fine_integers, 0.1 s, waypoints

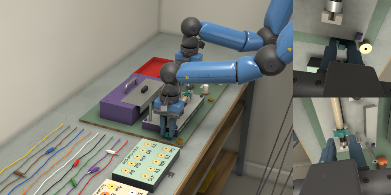R 478 -162 129, 0 0 -100, 87 -49 0, 26. L 578 58 42, 0 0 -100, -87 50 0, 22. Base. Camera 788 1435 873, -9 -89 -45, -100 8 2
47847,-16221,12853,27094,15863,-13,2603,57817,5789,4225,-15731,27186,-25,2160,0,0,0

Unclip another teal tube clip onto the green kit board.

47822,-16188,12688,27206,15773,73,2736,57847,5794,4502,-15746,27222,75,2220,5,-34,3
